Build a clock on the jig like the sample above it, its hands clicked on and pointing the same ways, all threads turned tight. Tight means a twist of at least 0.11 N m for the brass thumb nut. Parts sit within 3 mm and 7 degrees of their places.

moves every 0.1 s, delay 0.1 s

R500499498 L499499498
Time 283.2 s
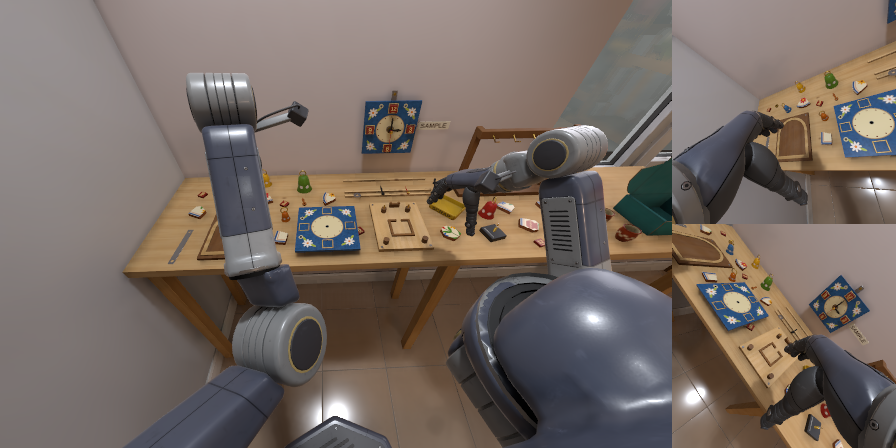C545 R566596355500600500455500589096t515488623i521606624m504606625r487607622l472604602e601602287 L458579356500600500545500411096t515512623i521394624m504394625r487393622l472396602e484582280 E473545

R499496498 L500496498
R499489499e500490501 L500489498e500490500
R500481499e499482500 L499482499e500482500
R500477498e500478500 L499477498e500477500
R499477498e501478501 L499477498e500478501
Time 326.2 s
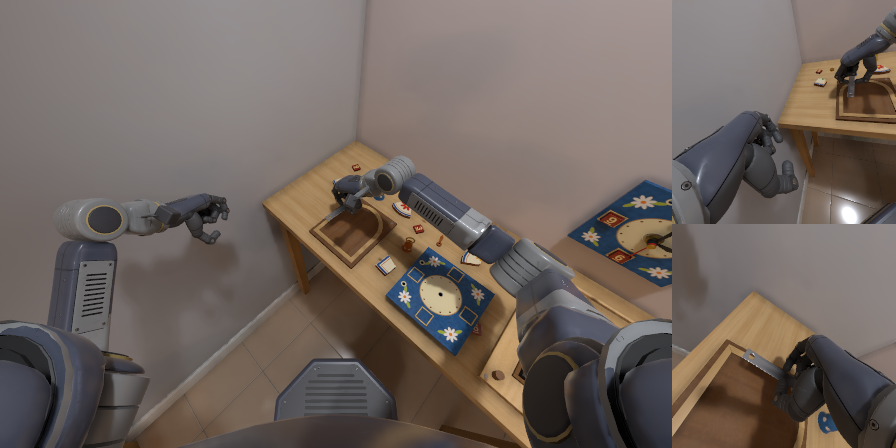C555 R513643365492600498433496574006t518532606i518561608m507544565r490542558l478542552e591602293 L434622334534594500484506401018t517476607i517430607m506456574r490460566l479461559e403617243 E500555

R547483481499499502500e529502471
R547483481498499502500e526501471
R547483481498499503500e523501471
R547483481498499503500e521500470
R546483481499499503500e519498471
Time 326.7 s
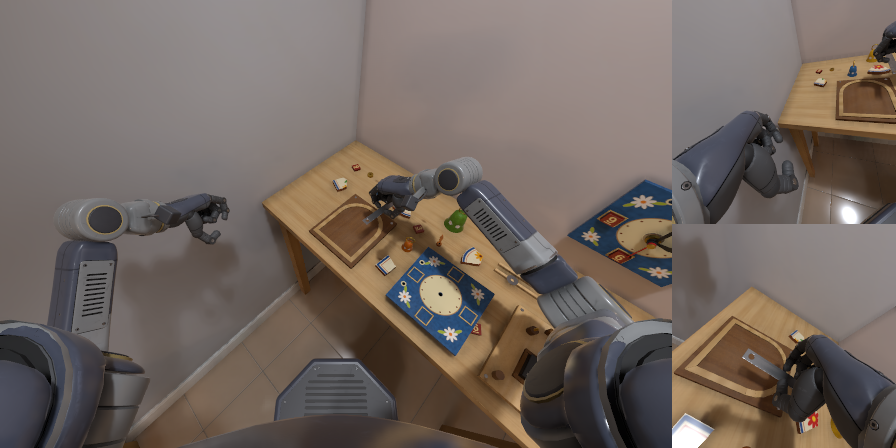C555 R536634356487599497433494574006t518532606i518561608m507544565r490542558l478542552e603603279 L434622334534594500484506401018t517476607i517430607m506456574r490460566l479461559e403617243 E500555

R544484483499499503500e516497474
R542485484498500503500e513497477
R534487486e510497482
R525490489499499501500e507497488
R514494494e504498494
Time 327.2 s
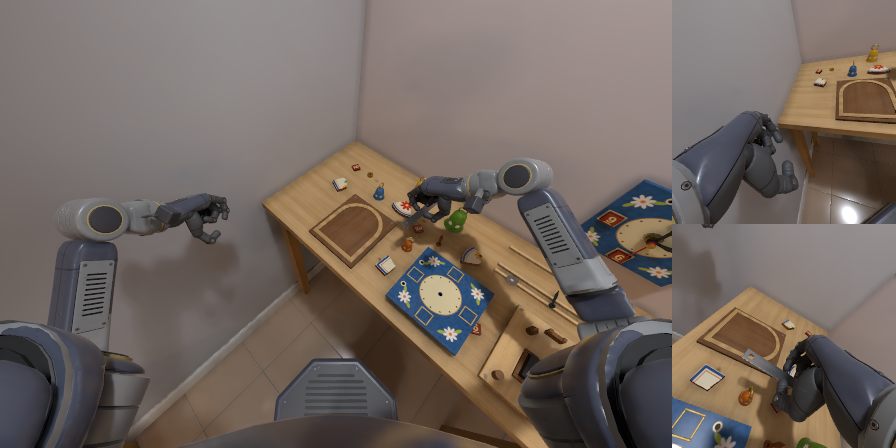C555 R558626348482598495432492573006t518532606i518561608m507544565r490542558l478542552e611603264 L434622334534594500484506401018t517476607i517430607m506456574r490460566l479461559e403617243 E500555

Re501499499
hold
hold
hold
hold
R499500499
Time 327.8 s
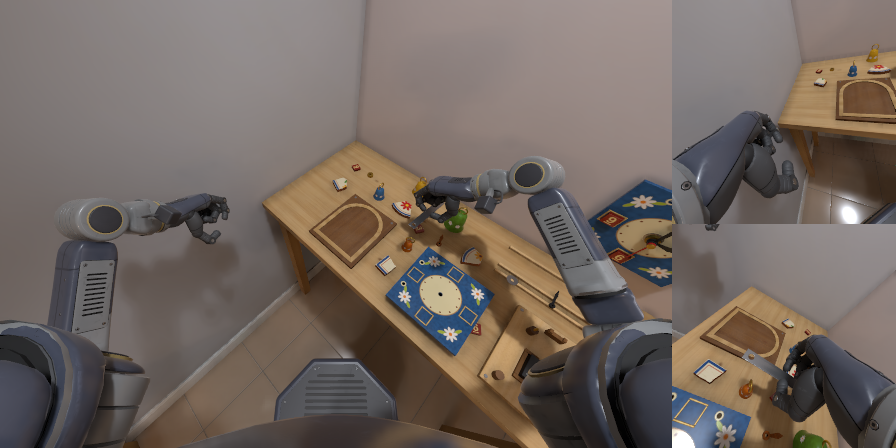C555 R559626347482598495432492573006t518532606i518561608m507544565r490542558l478542552e612602263 L434622334534594500484506401018t517476607i517430607m506456574r490460566l479461559e403617243 E500555

hold
hold
hold
B498499497
B492496487
Ri501495498m500501499 B484492472
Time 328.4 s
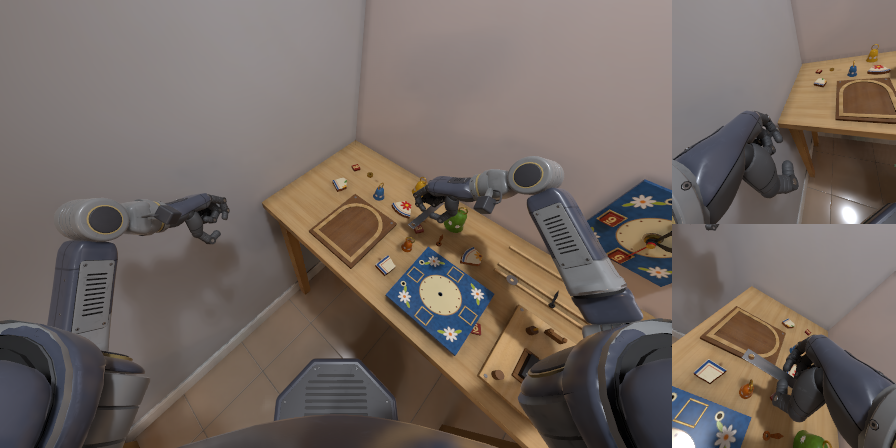C555 R559626347483598494432492573006t518532606i518561608m507544565r490542558l478542552e612602263 L434622334534594500484506401018t517476607i517430607m506456574r490460566l479461559e403617243 E500555

B476489458
B469486446
B463484437
B460483431
B458483429
